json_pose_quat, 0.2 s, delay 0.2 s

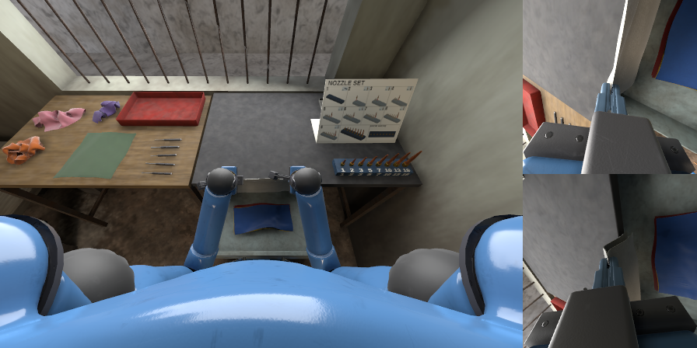R 453 -124 937, 52 0 -86, -86 0 -52, 3. L 453 110 938, 52 0 -85, -85 0 -52, 3. Base. Head 0 58. Camera 99 0 1547, 53 0 -85, 0 -100 0
{"right": {"position": [0.453, -0.124, 0.937], "rotation": [0.192, -0.680, 0.682, -0.188], "gripper": 0.003}, "left": {"position": [0.453, 0.110, 0.938], "rotation": [0.190, -0.682, 0.680, -0.193], "gripper": 0.003}, "base": [0.000, 0.000, 0.000], "head": [0.000, 1.013]}

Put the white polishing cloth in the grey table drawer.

{"right": {"position": [0.441, -0.125, 0.894], "rotation": [0.170, -0.688, 0.686, -0.165], "gripper": 0.004}, "left": {"position": [0.440, 0.110, 0.894], "rotation": [0.168, -0.688, 0.686, -0.170]}}
